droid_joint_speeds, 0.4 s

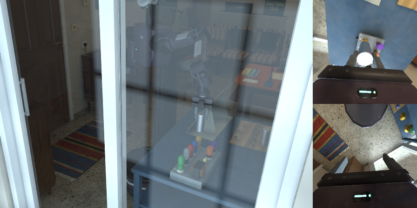R joints -2 2 -32 113 2 -110 30, 373 -43 126, 0 0 -100, 0 100 0, 110. L joints 36 119 -77 77 -59 31 100, 139 735 248, -1 0 -100, -65 76 0, 43. Torso joints 833. Base. Camera 1120 1850 961, -48 -78 -40, -86 51 3

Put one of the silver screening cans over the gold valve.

[0.00, 0.00, 0.00, 0.00, 0.00, 0.00, 0.00, 0.00, 0.06, -0.10, -0.15, -0.03, 0.14, -0.06, 0.06, 0.69, 0.000, 0.000, 0.000, 0.000]
